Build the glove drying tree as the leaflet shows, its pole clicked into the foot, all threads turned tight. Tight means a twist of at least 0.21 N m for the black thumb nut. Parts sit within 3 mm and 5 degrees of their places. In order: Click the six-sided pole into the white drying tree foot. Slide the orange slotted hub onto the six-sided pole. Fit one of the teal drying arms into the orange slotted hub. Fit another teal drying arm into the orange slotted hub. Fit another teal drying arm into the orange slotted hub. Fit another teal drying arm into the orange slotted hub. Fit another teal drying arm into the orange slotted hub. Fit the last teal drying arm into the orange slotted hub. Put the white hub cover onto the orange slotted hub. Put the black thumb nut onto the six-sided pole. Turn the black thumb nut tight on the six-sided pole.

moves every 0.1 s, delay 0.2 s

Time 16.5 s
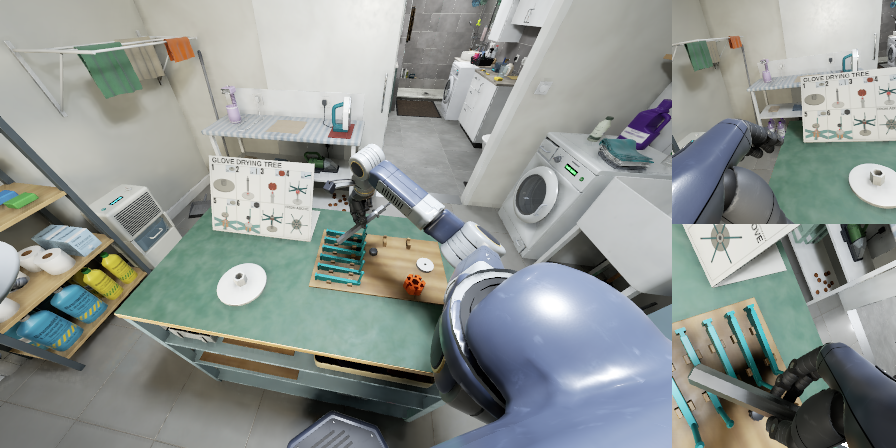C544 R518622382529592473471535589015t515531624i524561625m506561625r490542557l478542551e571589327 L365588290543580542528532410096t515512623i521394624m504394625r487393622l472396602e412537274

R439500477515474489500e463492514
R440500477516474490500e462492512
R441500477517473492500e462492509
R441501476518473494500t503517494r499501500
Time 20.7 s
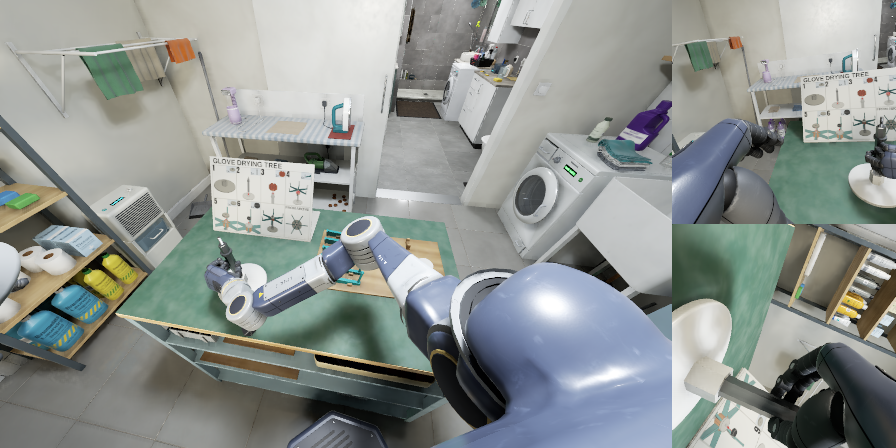C543 R422638353495533594400501494014t513532624i523560625m506560625r489543556l478542551e518589332 L365589290543580542528533410096t515512623i521394624m504394625r487393622l472396602e412537275

R502502500
R502497500
R502492500
R502491500
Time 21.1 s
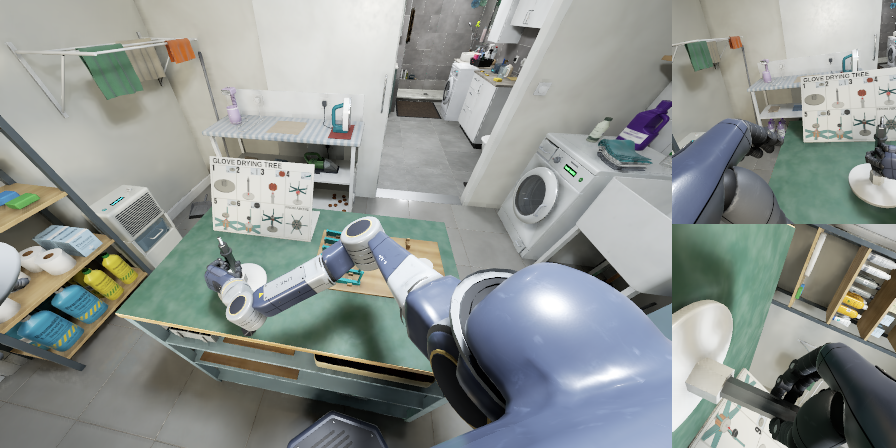C543 R422638352495533594400501494014t512531624i524560625m506560625r489543556l478542551e518589331 L365589290543580542528533410096t515512623i521394624m504394625r487393622l472396602e412537275

R501492499
R501492499t502530487
hold
hold
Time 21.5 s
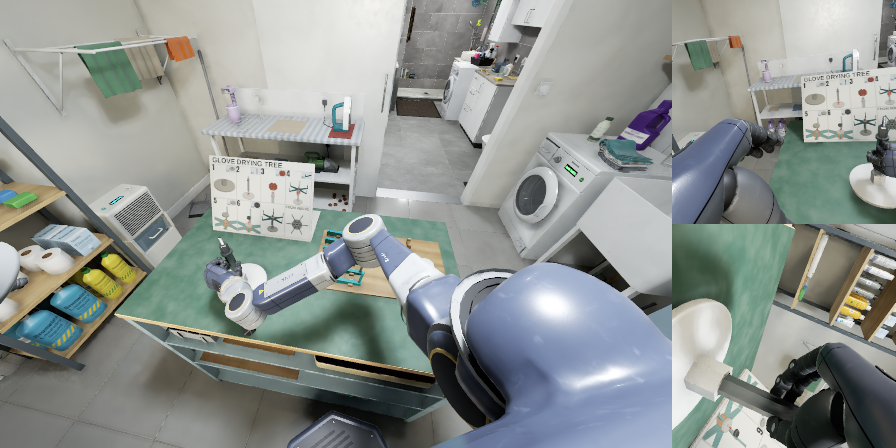C544 R423637351495535594400502494014t515532624i524561625m507560625r489543556l478542551e519588331 L365589289543580542528532410096t515512623i521394624m504394625r487393622l472396602e413537273

R501494499t500516495i498492497m499493497
Rt499500500i500499500m500499500
Rt499499500i500502500m500501500
Rt497498500i500503500m500503500
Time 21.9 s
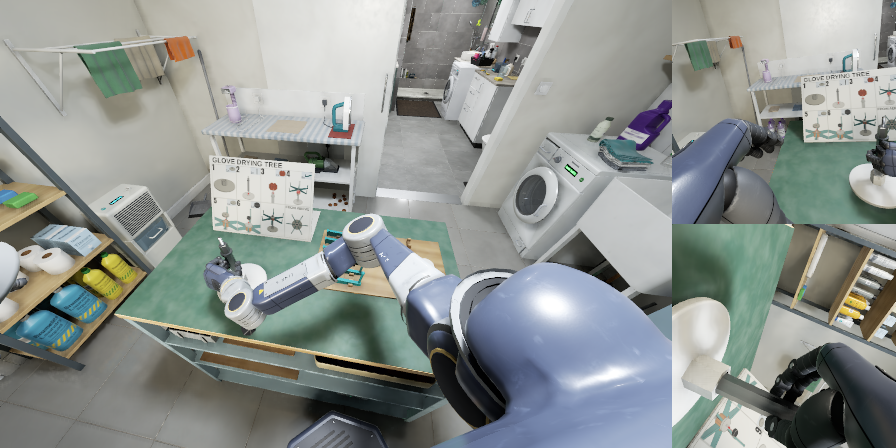C544 R422636351495535594400502494015t518531624i524561625m506561625r489543556l478542551e519588331 L365589289543580542528532410096t515512623i521394624m504394625r487393622l472396602e413537273

Rt498497500i500504500m500504500
Rt499493500i500508500m500508500r500499502l500499501
Rt499485500i500515500m500515500r500500504l500500503
Rt499479500i499521500m500520500r500499504l500499504
